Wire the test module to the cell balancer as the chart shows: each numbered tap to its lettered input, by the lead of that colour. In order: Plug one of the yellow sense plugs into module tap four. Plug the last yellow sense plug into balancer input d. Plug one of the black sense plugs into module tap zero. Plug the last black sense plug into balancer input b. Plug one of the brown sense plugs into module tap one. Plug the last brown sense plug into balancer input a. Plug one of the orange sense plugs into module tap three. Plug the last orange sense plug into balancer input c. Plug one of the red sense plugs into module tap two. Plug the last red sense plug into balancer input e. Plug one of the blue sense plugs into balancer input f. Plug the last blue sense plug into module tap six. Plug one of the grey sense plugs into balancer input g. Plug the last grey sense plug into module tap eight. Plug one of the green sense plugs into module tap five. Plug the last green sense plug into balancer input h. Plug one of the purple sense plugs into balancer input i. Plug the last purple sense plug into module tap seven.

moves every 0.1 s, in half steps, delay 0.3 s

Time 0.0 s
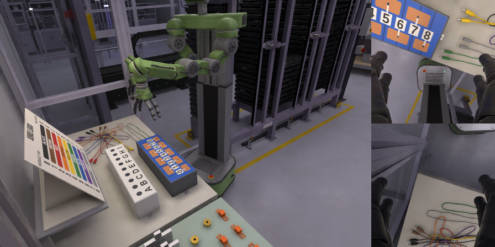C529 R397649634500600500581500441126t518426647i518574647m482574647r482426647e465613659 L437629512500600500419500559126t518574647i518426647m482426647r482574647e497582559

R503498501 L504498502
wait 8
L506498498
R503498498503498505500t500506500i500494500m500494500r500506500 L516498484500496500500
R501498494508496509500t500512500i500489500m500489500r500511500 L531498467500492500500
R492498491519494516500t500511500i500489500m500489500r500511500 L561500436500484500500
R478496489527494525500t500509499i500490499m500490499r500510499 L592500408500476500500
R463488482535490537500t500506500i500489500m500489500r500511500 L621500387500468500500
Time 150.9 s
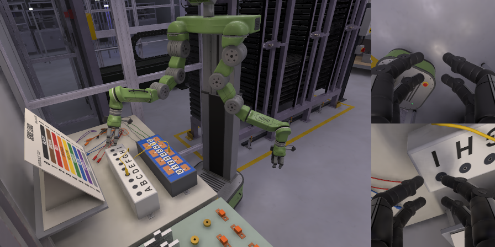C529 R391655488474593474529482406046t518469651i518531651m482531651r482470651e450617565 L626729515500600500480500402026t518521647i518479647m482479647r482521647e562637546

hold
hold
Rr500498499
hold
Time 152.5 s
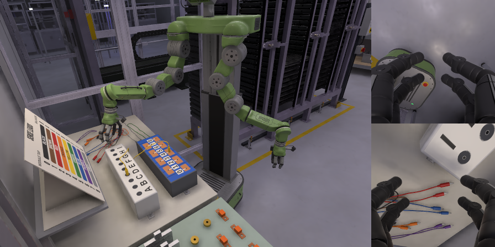C529 R386656500484598491465486407080t518449647i518545646m482545646r482456646e445609564 L626729515500600500480500402026t518521647i518479647m482479647r482521647e562637546

R482530544488562482500t500509490i500489495m500490495r500510496
R480534545488562482500t500511487i500490498m500490498r500509499
R480538545487562485500t500510490i500488500m500488500r500512500
R482540544484562487500t500508494i500495500m500495500r500505500
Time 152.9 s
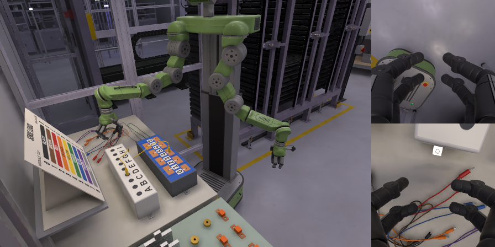C529 R382661508496599491427491432054t518460642i518530631m482530631r482471631e440607567 L626729515500600500480500402026t518521647i518479647m482479647r482521647e562637546

R483542546482560488500t500507498i500495500m500495500r500505500e509540548
R484544547482560491500t500507500i500497500m500497500r500503500
R486546546481558494500t500506500
R488542540482552495500t500505500m500498500
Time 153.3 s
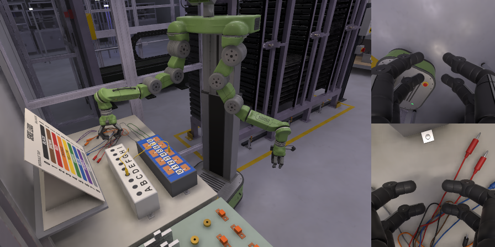C529 R378670518500598479403496478030t518473631i518519631m482519631r482481631e439613577 L626729515500600500480500402026t518521647i518479647m482479647r482521647e562637546

R493538532486540497500t500505500
R498526521490526500500t500505500
R501516512494516502500t500502499i500496498m500496498r500504498
Rt500501500i500499500m500500499r500500499
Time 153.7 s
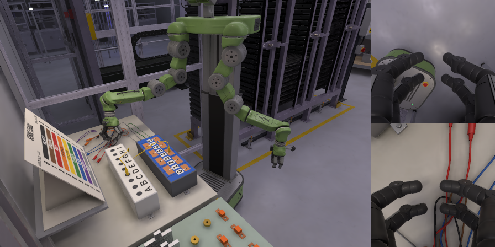C529 R375679525496595469401500512021t518480631i518516631m482516631r482484631e443619584 L626729515500600500480500402026t518521647i518479647m482479647r482521647e561637546

Rt500501500m500501500
R501498502i500502501
Rm500501501r500499501
R499504503500502500500i500501500
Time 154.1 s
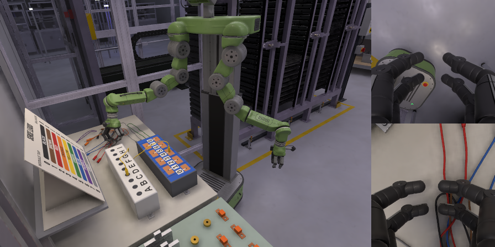C529 R375682527492594467402500522016t518483631i518515630m482515630r482485630e446622588 L626729515500600500480500402026t518521647i518479647m482479647r482521647e561637546

R495514503500508500500
R493524505500512500500
R493530505500514500500
R496530505500510500500
R498522504500506500500
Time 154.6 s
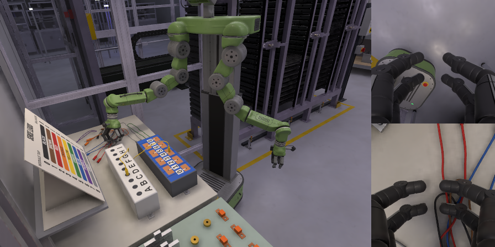C529 R374684527491594467403500525016t518484631i518516631m482516631r482484631e446623588 L626729515500600500480500402026t518521647i518479647m482479647r482521647e561637546

R501514502
hold
hold
Rt500502500i500498500m500498500r500503500
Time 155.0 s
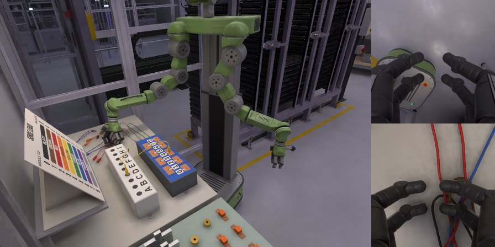C529 R373689528489594468405500532016t518484631i518516631m482516631r482484631e446624588 L626729515500600500480500402026t518521647i518479647m482479647r482521647e561637546

Rt500505500i500495500m500495500r500505500
Rt500505500i500495500r500505500
Rt500504500i500495500m500495500r500505500
Rt500503500i500495500m500495500r500505500
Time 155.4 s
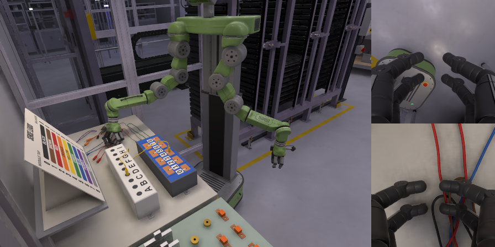C529 R373689528489594468405500532014t518485631i518515631m482516630r482485631e446624588 L626729515500600500480500402026t518521647i518479647m482479647r482521647e561637546

Rt500503500i500495500m500495500r500505500
Rt500504500i500495500m500495500r500505500
Rt500504500i500495500m500495500r500506500
Rt500504500i500495500m500495500r500506500
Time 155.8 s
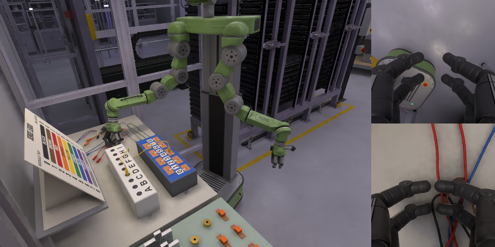C529 R373689528489594468405500532003t518490631i518509631m482511630r482491631e446624588 L626729515500600500480500402026t518521647i518479647m482479647r482521647e561637546

Rt500505500i500494499m500499500r500506499
Rt500505499m500500499r500502498
Rt500506498i500494498r500501498
Rt500503497i500494496m500495498r500505497
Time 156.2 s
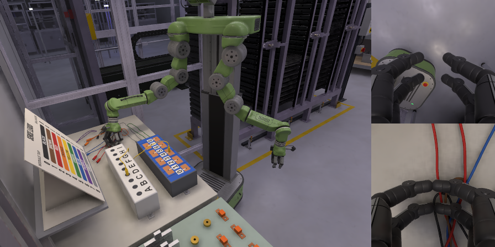C529 R373689528489594468405500532000t518493632i518506632m482509632r482494632e446624588 L626729515500600500480500402026t518521647i518479647m482479647r482521647e561637546

Rt500505495i500490493m500491496r500509495
Rt500506495i500489492m500490496r500510495
hold
hold
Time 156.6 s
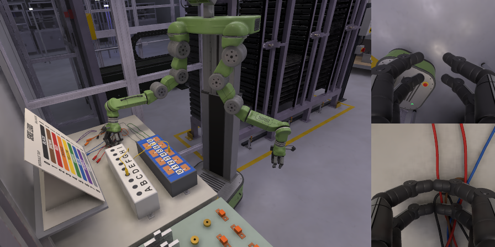C529 R373689528489594468405500532000t518494632i518506633m482509630r482495631e446624588 L626729515500600500480500402026t518521647i518479647m482479647r482521647e561637546

R501494502t500506496i500489494m500490495r500511494
R501484502
R501468502t500507495i500489493
R501454502
R499436503
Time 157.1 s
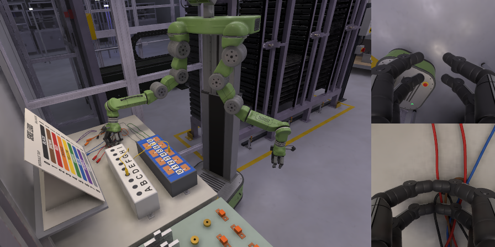C529 R373689528489594468405500532000t518495631i518505632m482509631r482495632e446624588 L626729515500600500480500402026t518521647i518479647m482479647r482521647e561637546

R501424504499500503500
R499410506499500506500
R499406506499500506500
R496400505498500508500
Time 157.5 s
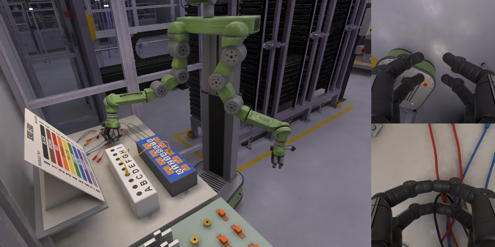C529 R373678528489594468405500532000t518495631i518505632m482509631r482495632e447621588 L626729515500600500480500402026t518521647i518479647m482479647r482521647e561637546

R496402508498502511500e503482501 Le500498500
R496400508496502512500
R497402509496502515500
R495402511495502518500
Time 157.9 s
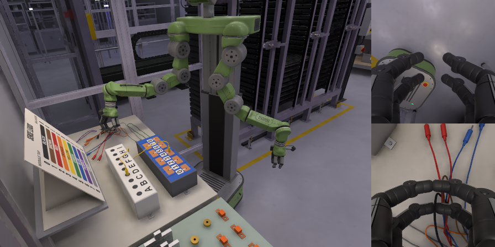C529 R373661529484593467405495532000t518495631i518505632m482509631r482495632e447617589 L626729515500600500480500402026t518521647i518479647m482479647r482521647e561637546

R495402511495504518500
R495400511495504521500
R496402512494504523500
R495402513494504526500
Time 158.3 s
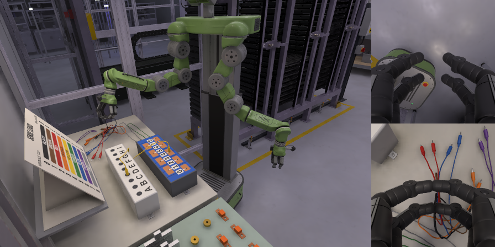C529 R371638531472589464407484534000t518495631i518505632m482509631r482495632e450612590 L626729515500600500480500402026t518521647i518479647m482479647r482521647e561637546

R494402516494504526500
R493402517492504527500
R493404517493504529500
R493402517492504530500
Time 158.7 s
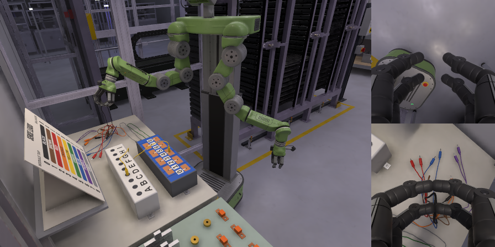C529 R369617533456581461412470538000t518495631i518505632m482509631r482495632e452609591 L626729515500600500480500402026t518521647i518479647m482479647r482521647e561637546

R491400518492504530500
R490400521493506532500
R490402521493506532500
R491410523492504530500
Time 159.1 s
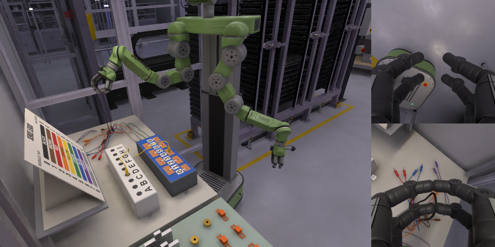C529 R367600536441569459420457542000t518495631i518505632m482509631r482495632e452608591 L626729515500600500480500402026t518521647i518479647m482479647r482521647e561637546

R489416522491504526500
R489432520495504521500
R491446516496502515500
R496464512497502509500
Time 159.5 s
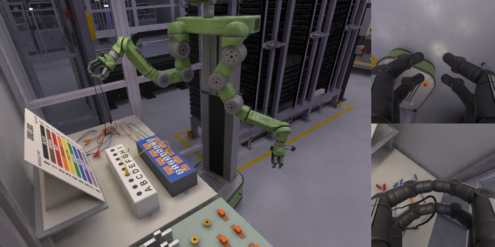C529 R364577540425551457434442548000t518495631i518505632m482509631r482495632e451606591 L626729515500600500480500402026t518521647i518479647m482479647r482521647e562637546

R498476508497500507500
R501488504
hold
hold
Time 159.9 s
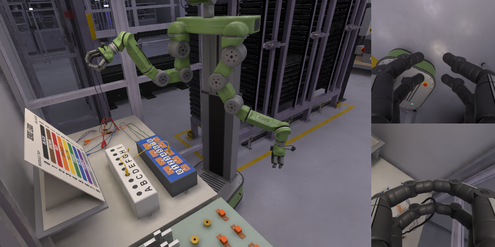C529 R362567543420543457440438550000t518495631i518505632m482509631r482495632e450604591 L626729515500600500480500402026t518521647i518479647m482479647r482521647e562637546

hold
hold
hold
hold
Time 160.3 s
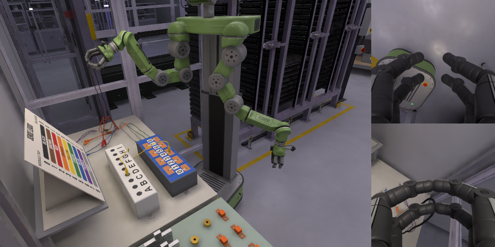C529 R362566543420541457441437550000t518495631i518505632m482509631r482495632e450604591 L626729515500600500480500402026t518521647i518479647m482479647r482521647e562637546

hold
hold
hold
hold
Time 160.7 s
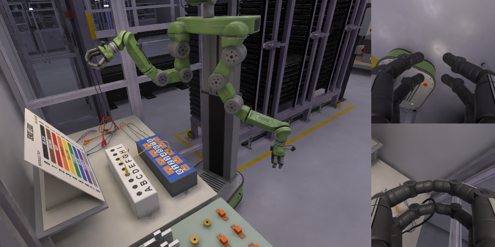C529 R362566543420541457441437550000t518495631i518505632m482509631r482495632e450604591 L626729515500600500480500402026t518521647i518479647m482479647r482521647e562637546

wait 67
R503498501
R502498496 B500500498
R504498492 B500500495
R505498487500498500500 B500500493
R507498483500496500500 B500500491
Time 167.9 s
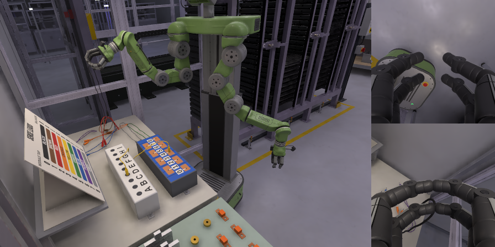C529 R362566543420541457441437550000t518495631i518505632m482509631r482495632e450604591 L626729515500600500480500402026t518521647i518479647m482479647r482521647e562637546

R510498476500494500500 B500500489
R511498473500494500500 B500500487
R513500469500494500500 B500500486
R514500464500494500500 B500500484
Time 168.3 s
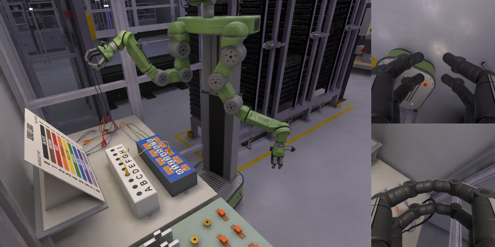C529 R362566543419541457441437551000t518495631i518505632m482509631r482495632e450604591 L624729513500600500478500402026t518521647i518479647m482479647r482521647e561637545

R514498461500492500500 B500500482
R515496458500492500500 B500500480
R515498455500492500500 B500500479
R518498451498492501500 B500500478
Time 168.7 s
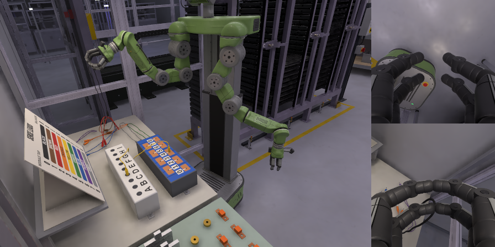C529 R362566543420542458441437550000t518495631i518505632m482509631r482495632e450603593 L620729509500600500473500404026t518521647i518479647m482479647r482521647e558637544

R519498450498490501500 B500500477
R521498449500490500500 B500500476
R520498448500490500500 B500500476
R520498445500490500500 B500500476
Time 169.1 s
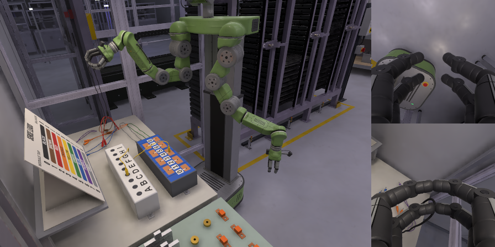C529 R362566543419541458441437551000t518495631i518505632m482509631r482495632e450603594 L615729504500600500468500405026t518521647i518479647m482479647r482521647e555637543

R520498445500490500500 B500500475
R521498446500490500500 B500500475
R520498448498490501500 B500500475
R520500448498488501500 B500500475
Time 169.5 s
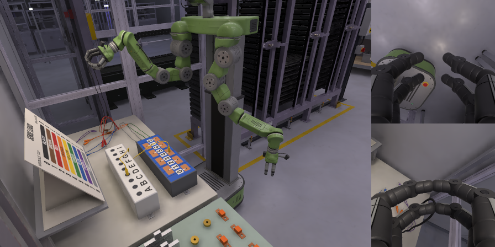C529 R362566543419542458441437551000t518495631i518505632m482509631r482495632e451601596 L609729498500600500461500408026t518521647i518479647m482479647r482521647e551637541

R518498449500490500500 B500500476
R519498450500490500500 B500500477
R518498451500490500500 B500500478
R517498454500492500500 B500500478
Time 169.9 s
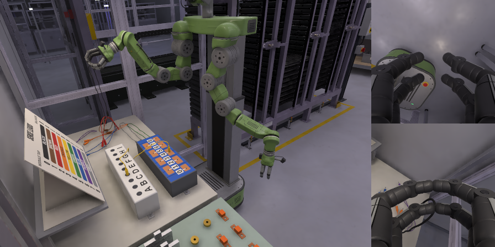C529 R362566544419541458441437551000t518495631i518505632m482509631r482495632e452601597 L602729493500600500455500411026t518521647i518479647m482479647r482521647e548637540

R515496458498492501500 B500500480
R515500463498492501500 B500500482
R513498467500492500500 B500500484
R513498469500494500500 B500500485
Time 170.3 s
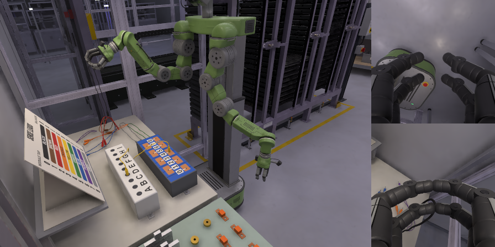C529 R362566544419542458441437551000t518495631i518505632m482509631r482495632e452599599 L596729489500600500449500414026t518521647i518479647m482479647r482521647e545637539

R511498473500496500500 B500500487
R509500477500496500500 B500500488
R509498482 B500500491
R508498487498496501500 B500500493
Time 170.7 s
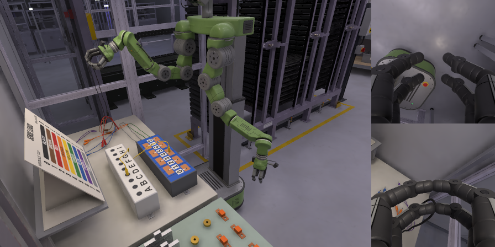C529 R362566544419541458441437551000t518495631i518505632m482509631r482495632e453599600 L590729486500600500445500416026t518521647i518479647m482479647r482521647e542637539

R504498492 B500500495
R503498498
hold
hold
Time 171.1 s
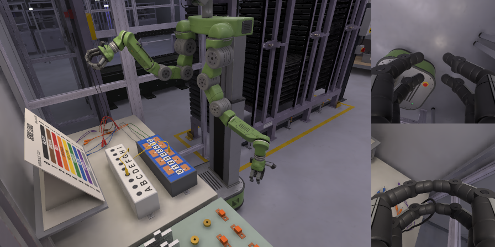C529 R362566545419541458442437551000t518495631i518505632m482509631r482495632e454599601 L587729485500600500443500418026t518521647i518479647m482479647r482521647e540637539

hold
hold
hold
hold
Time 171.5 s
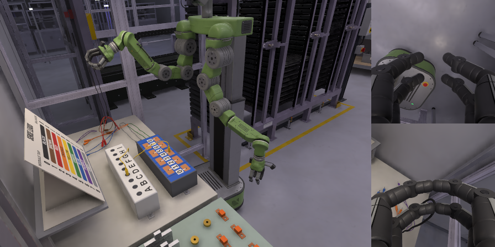C529 R362566545419541458442437551000t518495631i518505632m482509631r482495632e454599601 L587729484500600500443500418026t518521647i518479647m482479647r482521647e540637539

hold
L508484490499504498500t500499500i500501500m500501500r500499500
L512466475497508495500
L507438447493516493500
L492414418490524490500
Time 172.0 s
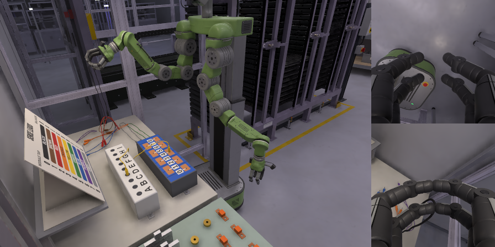C529 R362566545419541458442437551000t518495631i518505632m482509631r482495632e454599601 L587729484500600500443500418026t518521647i518479647m482479647r482521647e540637539

L473384387487534485500
L454364366483540483500
L431348358479544483500
L411342357478544486500
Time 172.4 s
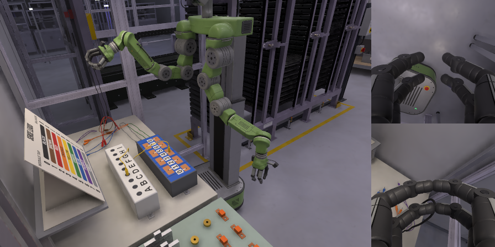C529 R362566545419541458442437551000t518495631i518505632m482509631r482495632e454599601 L587714471507600494432500427024t518520647i518480647m482480647r482520647e541634537

L388338366476544487500
L370340376476546490500
L349346390475546493500
L334354403477546494500
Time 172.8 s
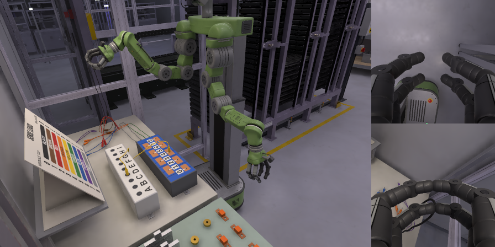C529 R362566545419541458442437551000t518495631i518505632m482509631r482495632e454599601 L574687445515597479415502448024t518520647i518480647m482480647r482520647e541630531

L320370425476546497500
L309386442476546500500
Re500502500 L298406464477546501500e451470468
L292420483478546503500
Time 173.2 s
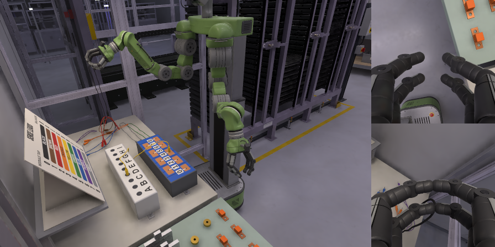C529 R362566545419541458442437551000t518495631i518505632m482509631r482495632e454599601 L539652418511589457402503481024t518520647i518480647m482480647r482520647e536621517

L287426508479546505500
L285430530478546508500
L284434554480546509500
L286440574481546508500
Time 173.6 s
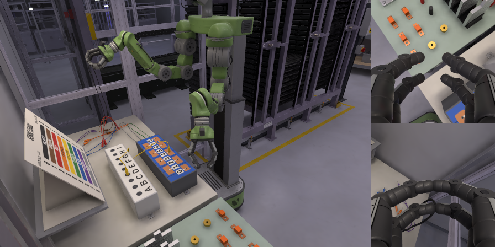C529 R362566545419541458442437551000t518495631i518505632m482509631r482495632e454599601 L502635411497583444400502509024t518520647i518480647m482480647r482520647e528616512

L295452598482546510500
L300462619484548511500
L310472641485548513500
L320480658487548514500
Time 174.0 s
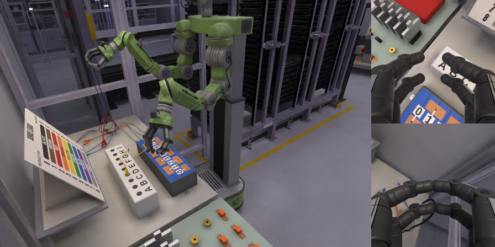C529 R362566545419541458442437551000t518495631i518505632m482509631r482495632e454599601 L457621421475574437408502540024t518520647i518480647m482480647r482520647e515613512

L335490677490546514500
L348496692490546514500
L368504707492548513500
L388510718495548513500
